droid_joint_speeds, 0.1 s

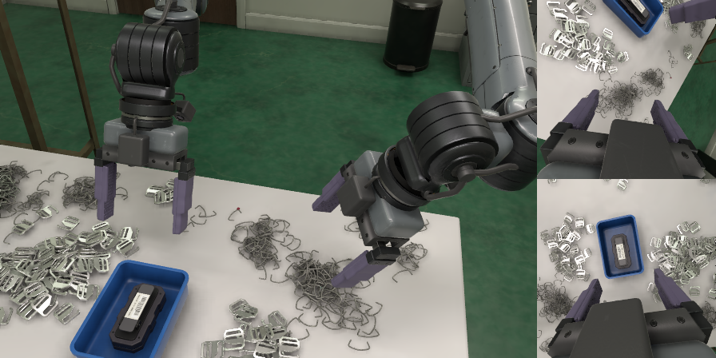R joints 21 -2 -19 81 15 -78 3, 620 -124 128, 42 0 -91, 1 -100 0, 94. L joints 53 1 20 25 -77 -80 2, 611 129 139, -9 -46 -88, -87 -40 30, 94. Torso joints 486. Base. Camera 1077 154 613, -75 -18 -63, -24 97 1

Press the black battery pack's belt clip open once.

done
